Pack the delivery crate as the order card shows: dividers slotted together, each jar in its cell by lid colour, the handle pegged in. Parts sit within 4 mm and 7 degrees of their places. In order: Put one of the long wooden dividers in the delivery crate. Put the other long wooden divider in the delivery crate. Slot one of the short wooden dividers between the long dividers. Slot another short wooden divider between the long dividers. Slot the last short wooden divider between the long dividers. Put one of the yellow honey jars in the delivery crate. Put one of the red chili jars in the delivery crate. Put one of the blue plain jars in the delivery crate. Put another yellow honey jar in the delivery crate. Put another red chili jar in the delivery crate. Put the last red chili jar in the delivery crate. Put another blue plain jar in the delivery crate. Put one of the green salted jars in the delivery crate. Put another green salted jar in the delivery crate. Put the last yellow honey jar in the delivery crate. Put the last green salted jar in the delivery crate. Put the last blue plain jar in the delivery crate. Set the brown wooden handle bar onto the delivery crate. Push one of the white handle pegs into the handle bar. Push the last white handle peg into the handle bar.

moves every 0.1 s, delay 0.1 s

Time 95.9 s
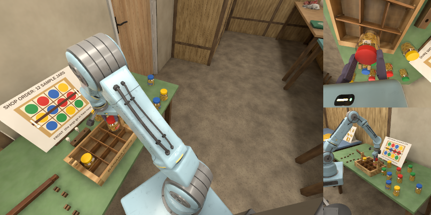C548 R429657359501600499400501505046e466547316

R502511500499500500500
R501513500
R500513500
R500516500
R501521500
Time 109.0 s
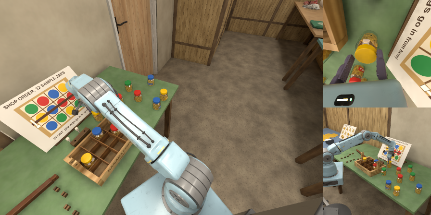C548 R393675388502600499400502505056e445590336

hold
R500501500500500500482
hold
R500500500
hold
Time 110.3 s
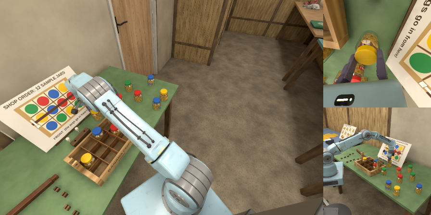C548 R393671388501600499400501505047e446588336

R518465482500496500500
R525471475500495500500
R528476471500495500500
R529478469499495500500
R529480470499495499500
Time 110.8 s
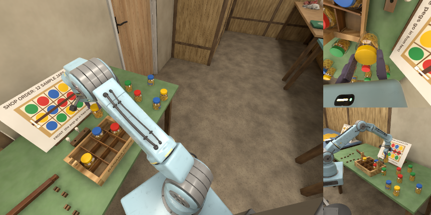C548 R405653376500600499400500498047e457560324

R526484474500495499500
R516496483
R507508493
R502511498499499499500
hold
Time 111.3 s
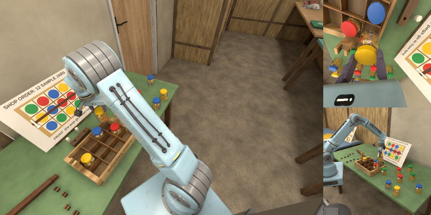C548 R415650366501600499400501492047e461553320

R500500500
hold
hold
hold
hold
R500509500500500501500
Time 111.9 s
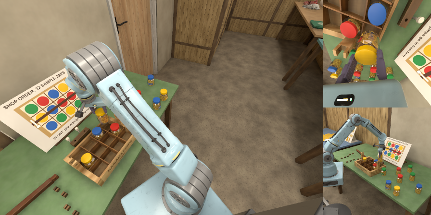C548 R414651366502600498400501492047e461553320

R500518500
R500521500
R500519500
R501516500
R500514500
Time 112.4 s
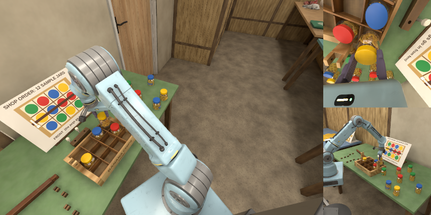C548 R415661366501600498400501491047e459557323

R500517500
R500520500
R500522500
R500520500
R500515500
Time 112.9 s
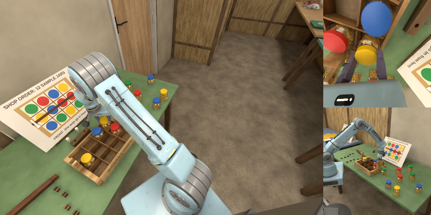C548 R414670366501600498400501492047e456562325

R500509500
hold
hold
R500501500499500501510
R500501500499500501509
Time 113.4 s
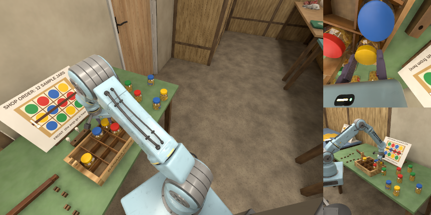C548 R414673366501600498400501492047e454564326

R500501500500500500500
hold
hold
hold
R499499500
R497495499
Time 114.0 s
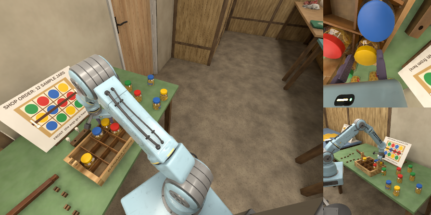C548 R414674366501600498400500492056e454564327

R498485500
R500474502500500500503
R506464510
R511461519
R519470531
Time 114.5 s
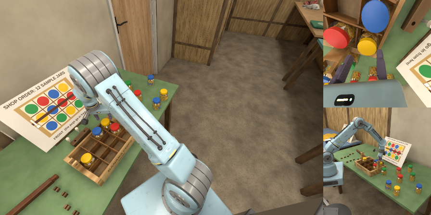C548 R415663368500600498400500492059e458559325

R524483541
R527493546500500500500
R528498546501500500500
R528502546
R527505546
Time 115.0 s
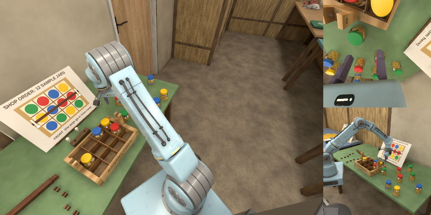C548 R427654389500600498400500492059e467558334

R528508547
R527510546
R528512546
R527514545501500500500
R525514542
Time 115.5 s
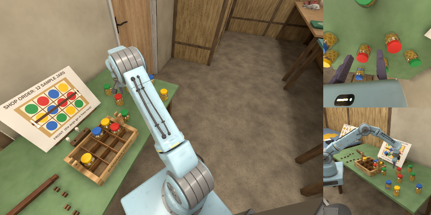C548 R444659417501600499400500492059e475573353

R523514537
R516517525
R507518512
R501512503
R500505501
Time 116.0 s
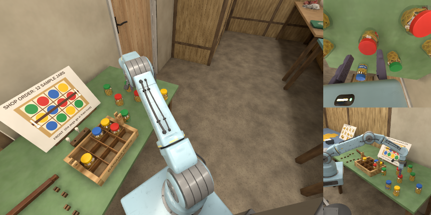C548 R452668431501600499400500491059e479584361

hold
R500501500
hold
hold
hold
R500506500
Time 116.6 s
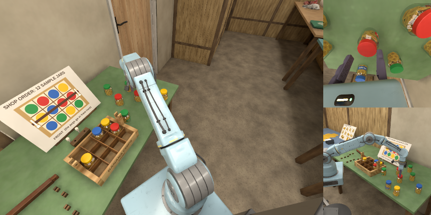C548 R452669431500600499400500492059e479584361

R500512500500501500500
R500515501
R500513501
R500509500
R500505499
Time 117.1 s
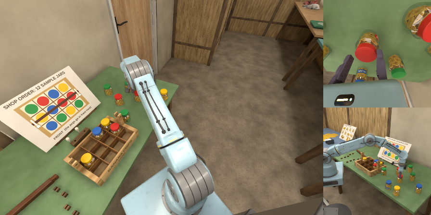C548 R452675431501600499400500492059e479588363

hold
hold
R499500500500500500480
hold
hold
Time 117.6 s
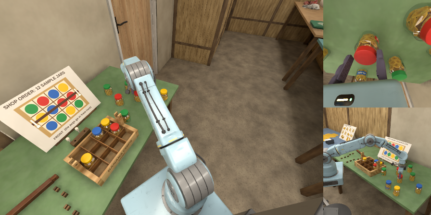C548 R452676431500600499400500492053e478588363

hold
hold
hold
R500487500500500500490
R499473499
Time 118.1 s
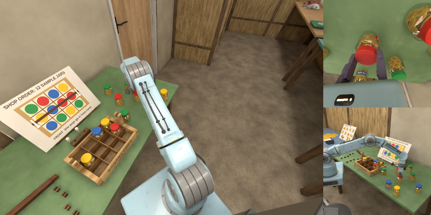C548 R452675431501600499400500492046e478588363

R496460492
R490458483
R483465471
R477477460
R473487454
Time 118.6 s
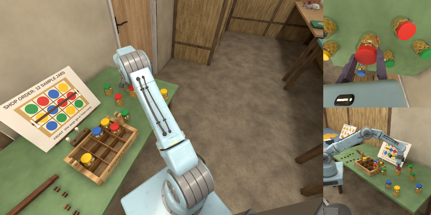C548 R447656421500600500400500493046e477574355

R473491453
R473493453
R473493453
R473493452
R473493453
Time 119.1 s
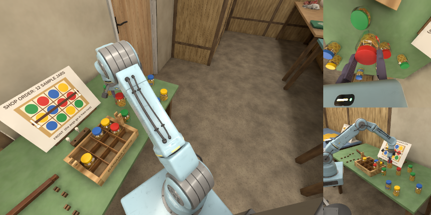C548 R431651393500600500400500493046e469558335

R472493452
R473494453
R474494453
R474493453
R472493452500499500500
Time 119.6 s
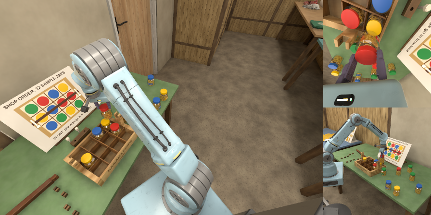C548 R416648367501600500400501493046e463551319

R472493453
R474493453
R475494454
R477498458
R480503464499500500500
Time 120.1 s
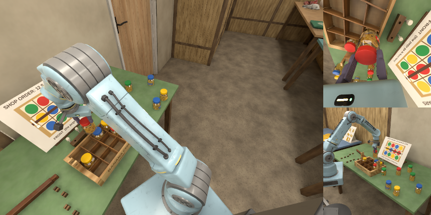C548 R402645342501600500400501492046e458548305

R488511479
R495518492
R499514499
R500506500
hold
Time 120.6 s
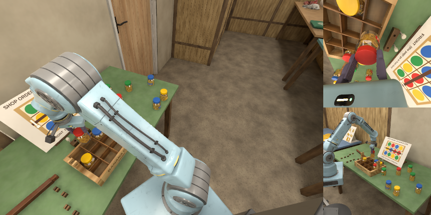C548 R398651337500600499400500492046e454551303

R500500500
hold
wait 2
R501508500
R502517500499500500500
R502520500
